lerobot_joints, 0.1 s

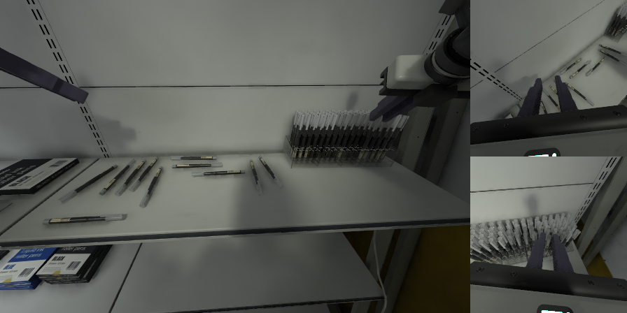R joints 118 45 -86 95 71 -84 55, 622 -248 1253, 75 -8 -66, -10 -99 1, 16. L joints 101 82 -37 105 103 -103 12, 405 405 1314, 70 -23 -67, -31 -95 0, 30. Torso joints 374. Base. Head 13 31. Camera 158 20 1366, 84 20 -51, 23 -97 0
{"right_j1.pos": 118.0, "right_j2.pos": 44.6, "right_j3.pos": -86.3, "right_j4.pos": 94.9, "right_j5.pos": 71.5, "right_j6.pos": -84.4, "right_j7.pos": 55.0, "right_grip.pos": 13, "left_j1.pos": 100.6, "left_j2.pos": 81.7, "left_j3.pos": -36.8, "left_j4.pos": 104.7, "left_j5.pos": 102.5, "left_j6.pos": -103.1, "left_j7.pos": 11.9, "left_grip.pos": 23, "t1.pos": 373.8, "forward.pos": 0.0, "left.pos": 0.0, "turn_left.pos": 0.0, "pan.pos": 13.2, "tilt.pos": 31.0}

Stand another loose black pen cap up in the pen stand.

{"right_j1.pos": 118.0, "right_j2.pos": 44.6, "right_j3.pos": -86.3, "right_j4.pos": 94.9, "right_j5.pos": 71.6, "right_j6.pos": -84.3, "right_j7.pos": 55.0, "right_grip.pos": 19, "left_j1.pos": 100.6, "left_j2.pos": 81.8, "left_j3.pos": -36.8, "left_j4.pos": 104.7, "left_j5.pos": 102.5, "left_j6.pos": -103.1, "left_j7.pos": 11.9, "left_grip.pos": 23, "t1.pos": 373.8, "forward.pos": -0.1, "left.pos": 0.0, "turn_left.pos": 0.0, "pan.pos": 13.1, "tilt.pos": 31.0}
